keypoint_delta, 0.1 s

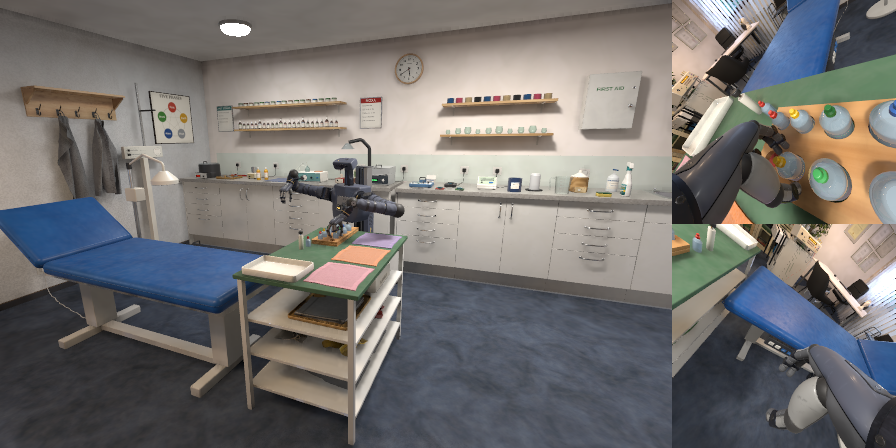R -374 452 2584, 0 100 0, -55 0 -83, 57, tips 15 11 124, 24 83 125, 6 83 125, -10 40 66, -21 39 60. L -8 575 2062, 0 100 0, 94 0 33, 51, tips 15 -14 125, 23 -80 125, 7 -79 125, -10 -41 66, -21 -40 59. Base. Camera 625, 0 24 97, 100 1 0

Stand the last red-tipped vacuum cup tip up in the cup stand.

R500500500 L500483500504501501495500498t500501500i500500500m500500500r500500499l500500499
